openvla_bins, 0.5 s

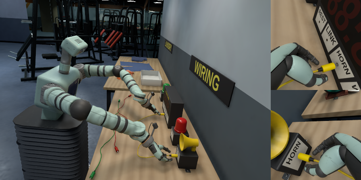R 168 321 897, 81 35 47, 10 71 -70, 16, tips 13 19 104, 13 59 105, 5 36 61. L 166 169 1297, 73 67 -13, -3 -16 -99, 16, tips 13 -19 104, 13 -60 105, 5 -37 61. Base. Camera 652, 6 -93 -36

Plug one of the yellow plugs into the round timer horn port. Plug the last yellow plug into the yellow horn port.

127 129 128 127 128 127 26 128 132 128 128 124 128 128 128 128 127 127 127 128 129 126 30 128 124 128 128 132 128 128 128 128 128 128 128
